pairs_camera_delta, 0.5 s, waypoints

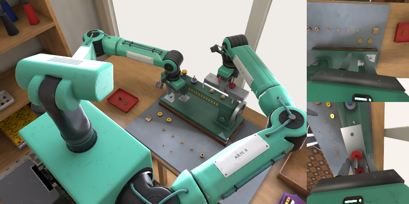R 313 -74 1030, 6 65 76, 67 -59 45, 48. L 92 -33 1130, 6 64 77, -63 -57 53, 40. Base. Camera 1068, -6 -64 -76

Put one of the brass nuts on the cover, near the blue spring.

R: position x=-20 y=-1 z=+42 rotation rx=+0.4 ry=+0.0 rz=-0.1 grip=-10 | L: position x=-12 y=+81 z=+96 rotation rx=-0.2 ry=+2.6 rz=+3.5 | base forward=+0 left=+0 turn_left=+0.0
